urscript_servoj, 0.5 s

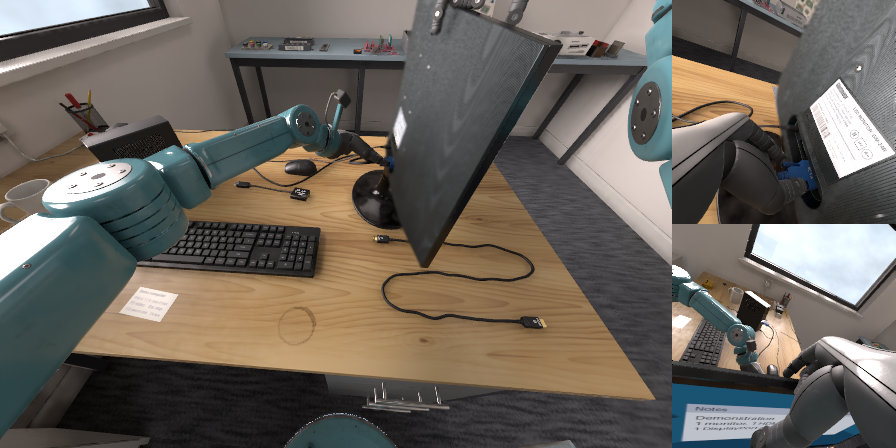R joints 118 26 -33 47 84 -111 -18, 613 -236 386, -15 18 -97, 63 77 5, 49, tips 15 3 124, 16 91 125, 6 44 74. L joints 101 -1 -88 46 113 -37 55, 671 -164 136, -31 -84 -44, -92 15 35, 8, tips 20 -30 123, 16 -59 125, 6 -45 71. Torso joints 145. Base. Camera 219 -7 442, 65 -7 -75, -10 -99 0
servoj([2.0633, 0.4560, -0.5775, 0.8152, 1.4618, -1.9371, -0.3132]) # right
rq_move(124) # right
set_thumb([0.015, 0.003, 0.124]) # right
set_index([0.016, 0.091, 0.125]) # right
set_middle([0.006, 0.044, 0.074]) # right
servoj([1.7637, -0.0136, -1.5386, 0.8086, 1.9794, -0.6505, 0.9623]) # left
rq_move(234) # left
set_thumb([0.020, -0.030, 0.123]) # left
set_index([0.016, -0.059, 0.125]) # left
set_middle([0.006, -0.045, 0.071]) # left
set_torso([0.145])
set_base([0.000, 0.000, 0.0000])

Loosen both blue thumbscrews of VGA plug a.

servoj([2.0459, 0.4516, -0.5913, 0.7950, 1.4557, -1.9527, -0.3174]) # right
rq_move(125) # right
set_middle([0.006, 0.043, 0.076]) # right
servoj([1.7617, -0.0660, -1.5031, 0.6944, 2.0173, -0.7368, 0.9210]) # left
rq_move(255) # left
set_thumb([0.021, -0.071, 0.102]) # left
set_index([0.025, -0.017, 0.100]) # left
set_middle([0.006, -0.046, 0.066]) # left
set_torso([0.144])
set_base([0.000, 0.000, -0.0003])
